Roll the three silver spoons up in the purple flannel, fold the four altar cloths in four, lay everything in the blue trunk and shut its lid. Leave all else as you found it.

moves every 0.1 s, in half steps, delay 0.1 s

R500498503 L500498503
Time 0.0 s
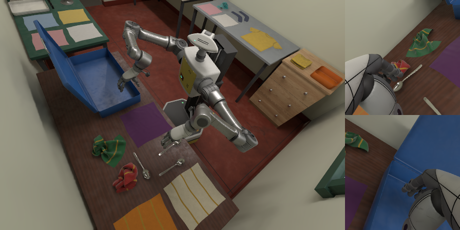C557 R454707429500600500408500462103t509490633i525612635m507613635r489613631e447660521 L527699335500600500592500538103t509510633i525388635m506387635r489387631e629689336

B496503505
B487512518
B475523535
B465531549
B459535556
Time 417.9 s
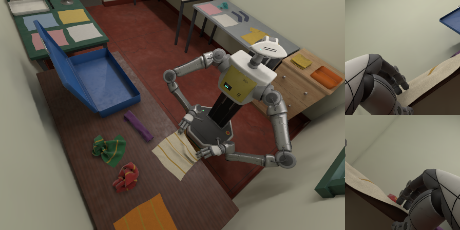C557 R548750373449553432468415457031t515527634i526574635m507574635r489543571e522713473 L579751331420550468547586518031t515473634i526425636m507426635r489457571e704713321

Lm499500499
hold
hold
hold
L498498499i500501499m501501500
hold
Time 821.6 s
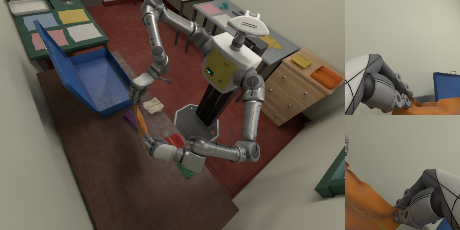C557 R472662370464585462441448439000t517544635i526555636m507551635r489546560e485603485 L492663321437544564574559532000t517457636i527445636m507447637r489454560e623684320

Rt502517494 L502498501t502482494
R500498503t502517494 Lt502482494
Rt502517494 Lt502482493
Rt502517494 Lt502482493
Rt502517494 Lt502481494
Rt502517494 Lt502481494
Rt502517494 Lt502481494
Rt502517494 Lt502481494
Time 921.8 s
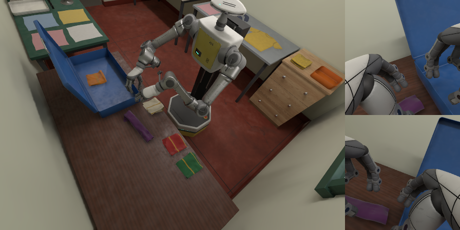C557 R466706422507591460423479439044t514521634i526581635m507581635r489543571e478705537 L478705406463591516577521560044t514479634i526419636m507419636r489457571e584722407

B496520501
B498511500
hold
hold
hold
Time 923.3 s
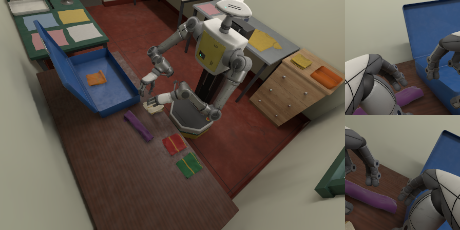C557 R483716427483591463425463444052t513517634i526585635m507585635r489543572e490716538 L496715409445580522575536555052t513483634i526415636m507415636r489457571e614737413

R543530526502506520500t499497500i500503500m500503500e524526509 L543528523502506520500t499503500i500496500m500497500
R543530523502506520500t500499500i500501500m500501500e525526507 L543528523502506520500t500501500i500499500m500499500
R543530523504506518500t499496500i500503500m500503500e523524506 L542530521504506518500t499504500i500497500m500496500
R541530525504506518500t500499500i500501500m500501500e523524506 L542530521504508518500t500501500i500499500m500499500
R541530525504506518500t499496500i500504500m500504500e526524505 L542532521502508520500t499504500i500496500m500496500
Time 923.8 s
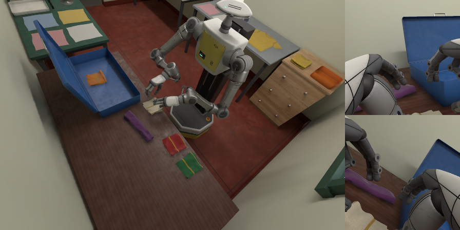C557 R493723433465587466430452448059t512513634i526588635m507589635r489543572e497723540 L506723415433569527571548552059t512487634i526412636m507411636r489457571e634743423

R538528523502506517500e525520504 L540528521504506518500
R524516514 L526518515503504512500
R509506507
R499500502502500501500 L500500500500500500500
hold
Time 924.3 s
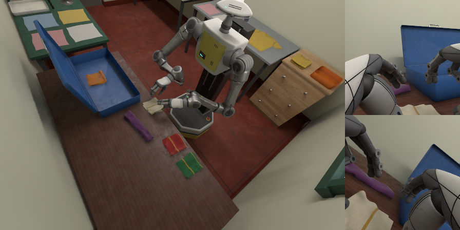C557 R498727436458585468432447449064t512511634i526591635m507591635r489543572e500726541 L511726418428563530568553551064t512489634i526409636m507409636r489457571e644744428

R502498501500500500500 L502498501
R504500501m499499500 L503502502
R509514505496500505500 L505516509496500505500
R515532507493500509500t500501500i500499500m500499500 L509532515493500509500t500499500i500501500m500501500
R517540508491500511500 L512540517491500511500
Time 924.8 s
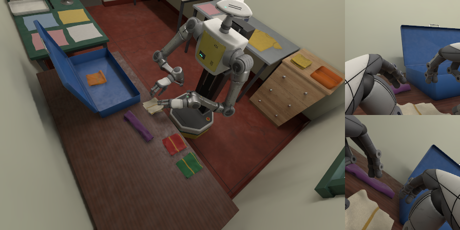C557 R499731437455583466434444450064t512510634i526591635m507591635r489543572e502727543 L512730419426561528566556550064t512489634i526409636m507409636r489457571e647745432

R517540508491500508500 L512540517493500509500
R515538507492500507500e511510519 L509538515493500509500
R513536506494500508500 L507536513494500508500
R509532505494500508500t500501500 L505532509494500508500
R508528503495500506500i500499500m500499500 L505528507495500506500t500499500i500501500m500501500
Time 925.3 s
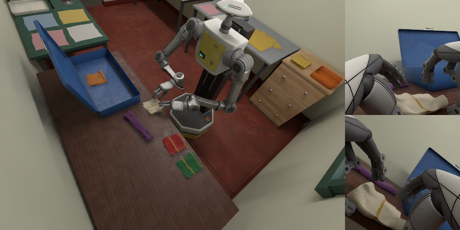C557 R502740438449576461439435454063t512511634i526590635m507591635r489543572e506730547 L514739422421557524561565546063t512489634i526410636m507409636r489457571e652745440

R505526504496500505500t500504500i500498500m500498500r500500499 L505526504496500505500t500496500m500502500r500500499
R503522502496500505500t500501500i500499500m500499500r500500499 L503522502496500505500t500499500m500501500r500499500
R502520501496500505500r500499500 L502520501496500505500r500499500
R502518501496500505500r500500501 L502520501498500503500r500500501
R502518501 L502516501498500503500
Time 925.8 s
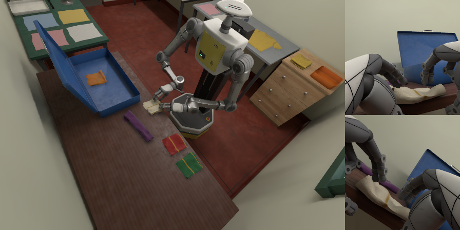C557 R503746438445573459442431457060t512513634i526589635m507589635r489543571e508732549 L514746423419554523558569544060t512487634i526410636m507411636r489456571e653746442

R502516501498500503500e497496500 L502514501498500503500i500501500m500501500
R500512500e496496499 L502512501498500503500
R500510500498500503500 L500512500
R502510501 L500510500499500502500
R502508501 L502506501
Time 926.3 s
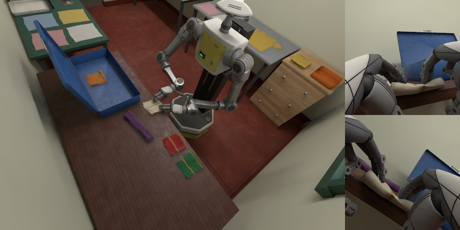C557 R503750438443571457443429458060t512513634i526589635m507589635r489543572e509732549 L514749423418553522557571542060t512487634i526411636m507411636r489457572e654745443

R502504501t500501500i500499500m500499500 L502506501499500502500t500499500
R502504501499500502500m499500500 L500504503i500501500
R502504501t500505500i500497500m500498500r500500499 L500504503499500502500
R502502501498500503500t500501500i500498500 L502502501498500503500t500499500m500502500
R505502504496500505500t500503500 L503502502495500506500t500498500r500500499
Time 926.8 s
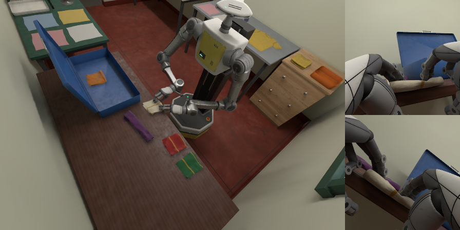C557 R503751438443569457444428459056t513516634i526587635m507588635r489543571e509732550 L514751423417552521556572542058t513486634i526412636m507411636r489457572e654745443

R506502505494500508500t500507500i499496500m500496500r500500498 L503502502494500508500t500493499i500503499m499504499r500500498
R508502506490500513500t500502500i500498500m500497500r500500501 L505504504493500512500t500498500i500503500r500500499
R508502506489500514500t500503500i500497500r500500501 L506502505490500515500t500497500i500502500
R506502505493500509500t500497500i500499500 Lt500494500i500504500m500505500r500500499
Rm500498500 L503500502498500503500t499500500i500501500m501500500r500500501
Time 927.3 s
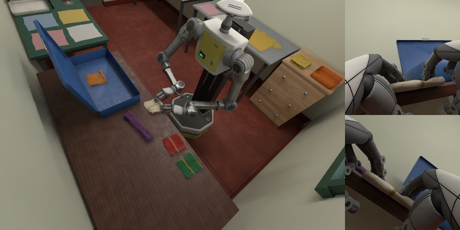C557 R504752439436561452451420464050t513519634i526585635m507586635r489543571e510733550 L515751423412545518548580537049t513481634i525415635m506415635r489457570e654746445

Lm501500500
hold
Lm500501500
hold
R499498502 Lm499501500
hold
Lm499502500
R500500500
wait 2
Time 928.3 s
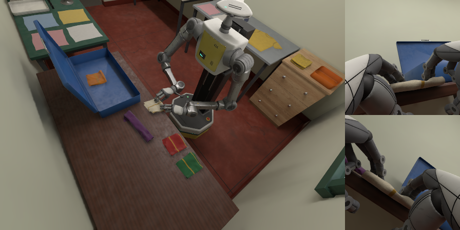C557 R504752439436560452451420464051t513517634i525584635m507585635r489543571e510733550 L515751423412545518548580537051t513483634i526416636m506415635r489457571e654746445

Lm500502500
R502498501499500502500t501504500i500497500m500496500 L500498500499500502500t500497500i500503500m500504500
R502496501499500504500i500498500m500498500 L500496500498500503500t500497500i500502500m500502500
R499496502499498504500t500501500i500499500 L500494500498500503500t500492499i500504499m500504499r500500498
R499494502498498503500t500502500i500496500m500496500 L500494500498500503500t500498500i500502500m500503500r499500500
R500494500498500503500t501504500i500495500m500495500 L499492502498500503500t500497500i500505500m500505500r500500501
R500494500i500495500m500495500 L499492502t500498500m500504500r500500501
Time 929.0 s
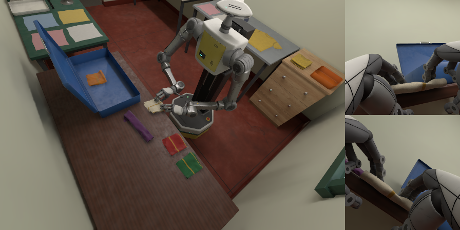C557 R503751439435558451454418465043t514521634i525580635m507580636r489543571e510733550 L515750423411543517546582535041t514478634i525420635m506420635r489457571e654746445

R498494499499500502500t501504500i500495500m500494500 L500492500499500502500t500497500i500505500m500505500
R498494499499500502500t501504500i500495500m500494500 L498494499499500502500t500497500i500505500m500505500
R498494499499500502500t501504500i500495500m500494500 L498494499t500497500i500505500m500505500
R500494500499500502500t501504500i500495500m500494500 L498494499499500502500t500497500i500505500m500505500
R500492500t501504500i500494500m500494499 L498492499t501494500i500505500m500505500
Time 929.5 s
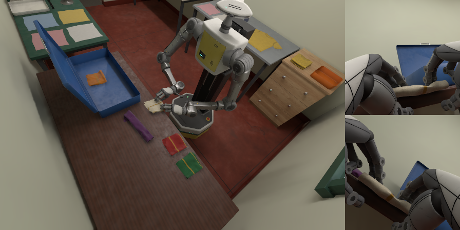C557 R503749438434556450455417466029t515527634i526572636m507573636r489543571e509732550 L514749423411542516545582534029t515473634i525428635m506427635r489457571e653746445

R498492499499500502500t501504500i500495500m500494499 L498492499499500502500t500497500i500505500m500505500
R498494499t501504500i500494500m500494499 L500492500t501497500i500505500m500505500
R500494500t501504500e491494495 L500494500t500497500i500504500m500505500
R502494501t501504500i500495500m500495500 L500494500i500504500m500505500
R499494502t501504500 L500492500t501497500i500503500
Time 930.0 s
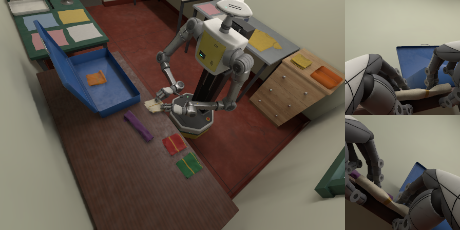C557 R503748438434556450456417466015t516533634i526565636m507565635r489543571e508732549 L514747422411542516545583534016t516468634i526435635m506435636r489457571e653746444

R499492502t501504500i500496500m500495500 L502492501t501496501i500504500m500505500
R500492500t501504500 L502492501
R502492501t501504500i500495500m500494500 L502492501t501496500i500505500m500505500
R502492501t501504500i500493500m500495500 L500492500t501494500i500505500m500506500
R502494501t501504500i500493499m500494499 Lt501494500i500506500m500506500
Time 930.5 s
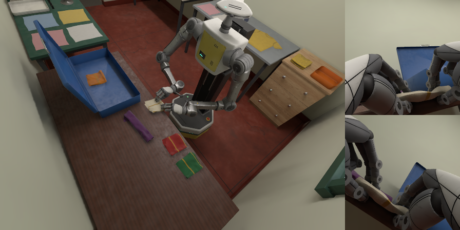C557 R502746438434556450456417466004t517539634i526559637m507559636r489543571e508731549 L514746422411542516545583534004t516462635i526441636m506442636r489457571e653746444

Rt501505500i500492498m500494499 Lt501495500i500506500m500506500
Rt501506500m500494499 L502498501t501493500i500507499m500507499
Rt501503499i499497499m499498499 Lt501492499
Rt501510497i497494498m499495497r500500499 Lt501493498i499504499m500505497
Rt502515495i497492497m499492496r500500497 Lt502486496i497506498m499509496r500500498
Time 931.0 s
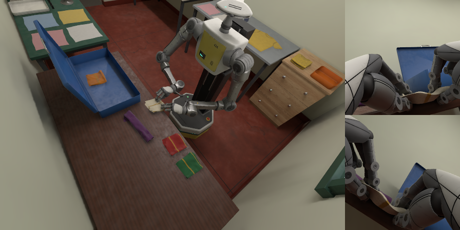C557 R502746438434556450456417466001t516539635i527556636m507557636r489543571e508731549 L514745422411542516545583534000t516461636i527445636m507444638r489457571e653746444

Rt502518495i497490497m499491496 Lt502482494i496509497m499511495r500500497
Rt502518494r500500497 Lt502480493i497509496m499512494r500500497
Rt502517494r500500497 Lt502480493r500500497
Rt502518494m499491496r500500497 Lt502481493r500500497
Rt502518494r500500497 Lt502481494r500500497
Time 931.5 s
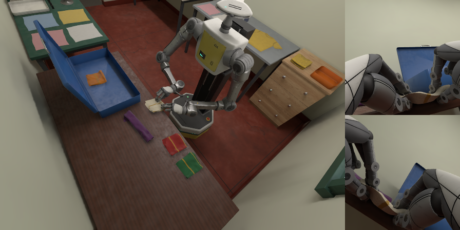C557 R502746438434556450456417466000t516539635i527555636m507556636r489543566e508731549 L514745422411542516545583534000t517461636i527446636m510444637r489456567e653746444

Rt502518494r500501497 Lt502481494i497509497r500499497
Rt502518495r500501497 Lt502481494r500499497
Rt502518495r500501497 Lt502481494r500499497
Rt502518494 Lt502480494r500499497
Rt502519494i497491497m499491496r500501498 Lt502480494
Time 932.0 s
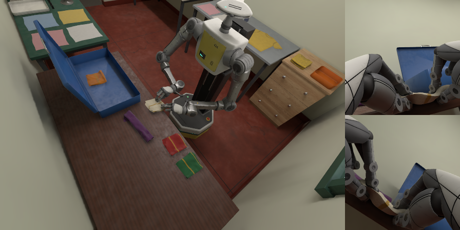C557 R502746438434556450456417466000t516539636i527554636m508556636r489545562e508731549 L514745422411542516545583534000t516461636i527447635m510445637r489455562e653746444

Rt502519494 Lt502480494r500499498
Rt502519494r500502499 Lt502480494r500499499
R500498500t502518494 L502496501t502480494
R500494500t502518494m498490495 L502494501t502480494
R500490503501500498500t502518494 L502492501t503480494
R500488503t502518494 L502490501t503480494
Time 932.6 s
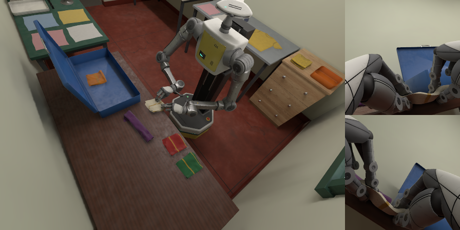C557 R502745438434556450455417466000t517539636i527555636m508556637r489547560e507731549 L514745422411542516545583534000t516461636i527447636m510445637r489454560e653746444

R502488501501500498500t502518494 L503488500501502498500t503480494
R500486500t502518494 L503486500t503480494
R500486500501500498500t502518494 L502486501501500498500t503480494
R500484500501500498500t502518494 L500486500t503480493
R498482499501500498500t502518494 L500484500501500498500t503480493
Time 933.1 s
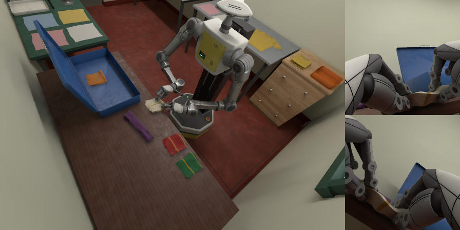C557 R502742438435558451454418465000t517539635i527554636m507556637r489547560e507731549 L514742422411543517546582534000t516461636i527447636m510445637r489454560e653745443

R497480498502500497500t502518494 L497480498502500497500t503480493
R495478496504500495500t502518494 L495478496504500495500t503479494
R494474495504500495500t502518494 L494476495504500495500t503479494
R491474495504500495500t502518494e486490489 L492474494504500495500t503479494
R491474493504500495500t502518494 L491472493504500495500t503479493
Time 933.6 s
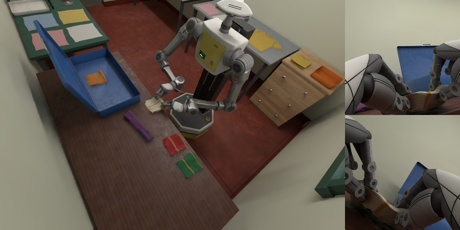C557 R500736437437562453451421463000t517539636i527554636m507556637r489547560e505730548 L512737421413546519549579537000t516461636i527447636m510445637r489454560e651745440

R489472491504500495500t502518494 L489472491504500495500t503479493
R489472491504500495500t502518494 L489472491504500495500t503479493
R488472493505500494500t502518494 L488472493505500494500t503479493
R486474492505500494500t502518494 L488474493505500494500t503479493
R487474490505500494500t502518494 L487474490505500494500t503479493
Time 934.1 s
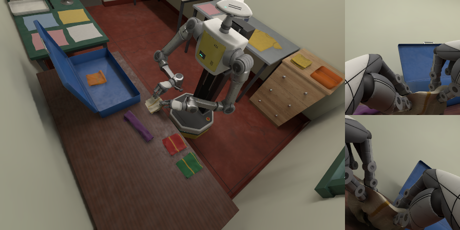C557 R497730434441567455447426459000t517539636i527554636m507556637r489547560e502728545 L509730419416549521553575540000t516461636i527446636m510445637r489454560e647745436

R486474489505502494500t502518494 L486474489505500494500t503479494
R483476486505500494500t502518494e485486480 L483476486503500492500t503479494
R480476487505500494500t502518494e482484481 L481476485505500491500t503479493
R478476485506500492500t502518494e482484481 L480476484506498492500t503479493
R480476484506500492500t502519494e485484478 L478476485506498492500t503479493
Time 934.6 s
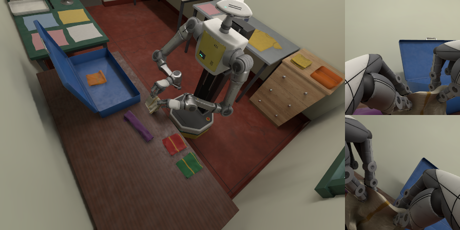C557 R492724430445573459442432456000t516539636i527554636m507555637r489547560e499724540 L504724415419554523558569544000t516461636i527446636m510445637r489454560e640745429

R480474484505500491500t502519494e485482478 L478474485506500492500t503479493
R478472485505500494500t502519494 L480474484506500492500t503479493
R478472485505500494500t502519494 L480472484505500494500t503479493
R481470485505500494500t502519494 L481470485502500494500t503479493
R483468486505500494500t502519494 L483468486502500494500t503479493
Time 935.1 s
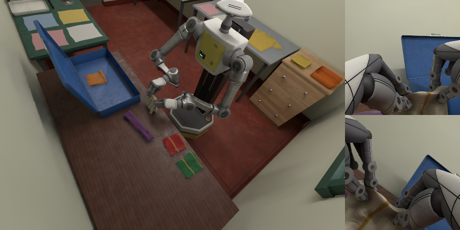C557 R487718426450579463438438452000t516539636i527554636m507555637r489547560e495720535 L498718411423558526563563547000t516461636i527447636m510445637r489454560e631742421

R484466488504500495500t502519494 L484466488504500495500t503479493
R483464489504500495500t502518494 L483462489504500495500t503479493
R483462489504500495500t502519494i497491497e480476477 L485460490504500495500t503479493e467484464
R486460489502500497500t502519494e481474475 L486460489504500495500t503479493e467482464
R486456489502500497500t502519494e483474476 L486458489504500495500t503479493e466480466
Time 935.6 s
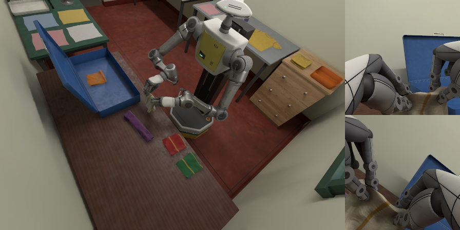C557 R482709423454582466435443450000t516538636i527553635m507555637r489547560e491715529 L494709407426561528565558549000t516461636i527447636m510445637r489454560e623739413

R487454490502500497500t502519494e484474475 L487456490502500497500t503479493e465478467
R486452492502500497500t502519493e484474475 L487452490502498497500t503479493
R486452492502500497500t502519494e487474474 L486452492502500497500t503479493
R486450492502500497500t502520494e487472474 L486450492502500497500t503479493
R489450491t502520494e485470473 L489448491t503479493
